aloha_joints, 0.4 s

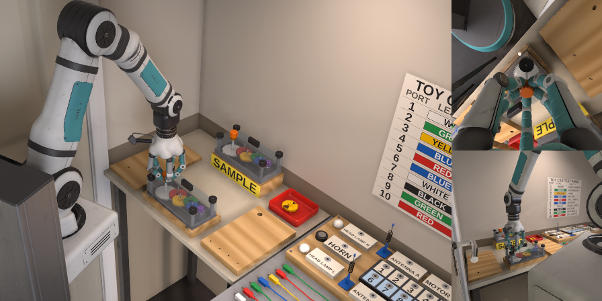R joints 6 19 124 1 36 22, 485 -40 899, 0 0 -100, 88 -47 0, 21, tips 0 -18 146, 17 -6 146, 11 15 147, -11 15 147, -18 -6 146. Torso joints 666. Base. Camera -640 -737 1928, 75 34 -58, 45 -89 7
[0.099, 0.340, 2.166, 0.009, 0.633, 0.386, 0.13, 0.000, -0.018, 0.146, 0.017, -0.006, 0.146, 0.011, 0.015, 0.147, -0.011, 0.015, 0.147, -0.018, -0.006, 0.146, 0.666, 0.000, 0.000, 0.000]

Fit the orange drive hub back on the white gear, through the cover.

[0.100, 0.317, 2.163, 0.010, 0.659, 0.384, 0.24, 0.000, -0.029, 0.145, 0.027, -0.009, 0.146, 0.017, 0.024, 0.146, -0.017, 0.024, 0.146, -0.028, -0.009, 0.146, 0.667, 0.000, 0.000, 0.000]
